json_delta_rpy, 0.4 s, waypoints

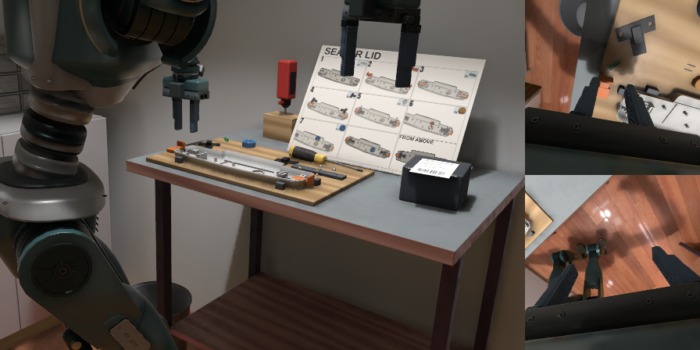R 347 -332 289, 0 0 -100, 0 -100 0, 110. L 337 328 73, 1 0 -100, 48 -88 1, 38. Base. Camera -222 -956 384, 50 81 -30, 86 -51 4

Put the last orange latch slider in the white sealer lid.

{"right": {"position": {"x": 0.2, "y": -0.2, "z": -0.8}, "rotation": {"roll": 0.0, "pitch": 0.1, "yaw": 0.0}}, "left": {"position": {"x": -4.0, "y": 12.4, "z": -9.0}, "rotation": {"roll": 0.4, "pitch": 0.3, "yaw": -0.6}}, "base": {"forward": -0.1, "left": 0.0, "turn_left": 0.0}}
